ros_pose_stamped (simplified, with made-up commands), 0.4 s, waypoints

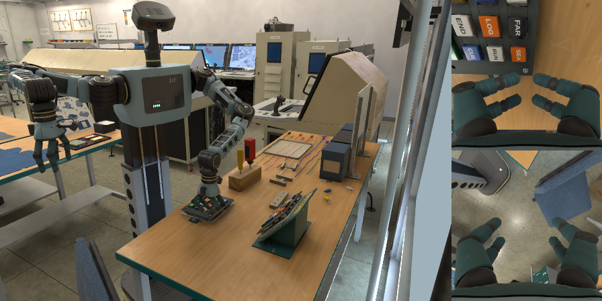R 200 -472 345, 1 1 -100, 76 -64 0, 78, tips 19 -47 131, 19 47 131, -19 47 131, -19 -47 131. L 396 -27 51, 3 -9 -100, 96 27 1, 16, tips 19 16 109, 19 -16 109, -19 -16 109, -19 16 109. Base. Camera 1206 -708 703, -68 65 -35, 70 72 -1
right_pose: {position: {x: 0.2005, y: -0.4716, z: 0.3453}, orientation: {x: -0.907, y: -0.421, z: -0.004, w: 0.002}}
right_gripper: {position: 0.0781}
right_thumb: {thumb_x: 0.0186, thumb_y: -0.0471, thumb_z: 0.1310}
right_index: {index_x: 0.0186, index_y: 0.0472, index_z: 0.1312}
right_middle: {middle_x: -0.0186, middle_y: 0.0470, middle_z: 0.1312}
right_ring: {ring_x: -0.0186, ring_y: -0.0466, ring_z: 0.1311}
left_pose: {position: {x: 0.3962, y: -0.0271, z: 0.0505}, orientation: {x: 0.605, y: 0.795, z: -0.026, w: 0.040}}
left_gripper: {position: 0.0156}
left_thumb: {thumb_x: 0.0186, thumb_y: 0.0158, thumb_z: 0.1091}
left_index: {index_x: 0.0186, index_y: -0.0160, index_z: 0.1092}
left_middle: {middle_x: -0.0186, middle_y: -0.0155, middle_z: 0.1089}
left_ring: {ring_x: -0.0186, ring_y: 0.0156, ring_z: 0.1089}
base: {forward: 0.0000, left: 0.0000, turn_left: 0.000}

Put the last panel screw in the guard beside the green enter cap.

right_pose: {position: {x: 0.2004, y: -0.4708, z: 0.3458}, orientation: {x: -0.907, y: -0.421, z: -0.004, w: 0.002}}
right_thumb: {thumb_x: 0.0186, thumb_y: -0.0467, thumb_z: 0.1312}
right_index: {index_x: 0.0186, index_y: 0.0471, index_z: 0.1312}
right_middle: {middle_x: -0.0186, middle_y: 0.0467, middle_z: 0.1312}
right_ring: {ring_x: -0.0186, ring_y: -0.0472, ring_z: 0.1313}
left_pose: {position: {x: 0.4166, y: 0.1229, z: 0.0725}, orientation: {x: 0.436, y: 0.893, z: -0.047, w: 0.100}}
left_gripper: {position: 0.0154}
left_thumb: {thumb_x: 0.0186, thumb_y: 0.0154, thumb_z: 0.1087}
left_index: {index_x: 0.0186, index_y: -0.0160, index_z: 0.1093}
left_middle: {middle_x: -0.0186, middle_y: -0.0156, middle_z: 0.1086}
left_ring: {ring_x: -0.0186, ring_y: 0.0156, ring_z: 0.1086}
base: {forward: 0.0000, left: 0.0001, turn_left: 0.000}
